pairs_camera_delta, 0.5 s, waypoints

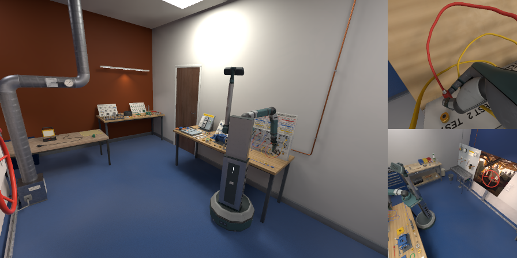R 1100 318 2088, 77 63 0, -51 62 60, 4, tips 15 34 124, 16 60 126, 7 45 62. Base. Camera 1711, 5 -96 -28

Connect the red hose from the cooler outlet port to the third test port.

position x=+23 y=+11 z=-17 rotation rx=-0.1 ry=+2.1 rz=+0.7 grip=-4 thumb thumb_x=+1 thumb_y=+9 thumb_z=-2 index index_x=+1 index_y=-10 index_z=-3 middle middle_x=+0 middle_y=+0 middle_z=+0 | base forward=+0 left=+0 turn_left=+0.0
